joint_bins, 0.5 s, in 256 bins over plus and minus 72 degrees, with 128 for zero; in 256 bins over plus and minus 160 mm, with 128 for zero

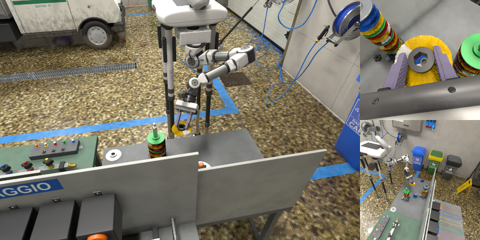R joints -46 108 93 124 -56 -46 113, 769 -211 333, 66 -43 -62, -55 -83 -1, 42. Torso joints 668. Base. Camera 1588 -380 1079, -75 15 -65, 21 98 -2

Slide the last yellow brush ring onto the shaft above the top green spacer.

141 127 118 121 96 137 169 75 127 128 128 128
